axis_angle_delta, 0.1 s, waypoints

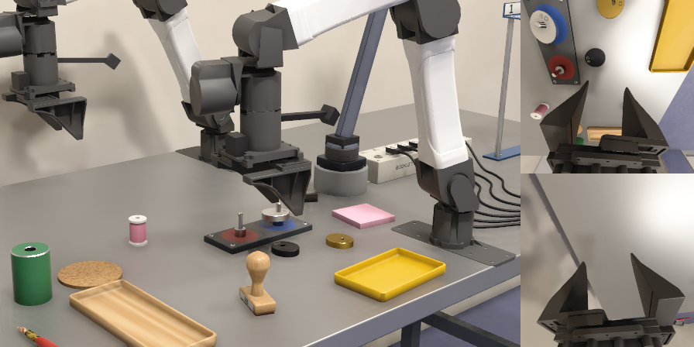R 399 -295 117, -3 -1 -100, 3 100 -1, 75. L 320 194 94, -2 0 -100, 17 99 0, 60. Camera 1139 1058 501, -63 -72 -29, -75 66 2

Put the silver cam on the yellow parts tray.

left position: -5.3 -6.0 -1.0; rotation: 0.05 -0.04 -1.00 4.4; gripper: 5.7
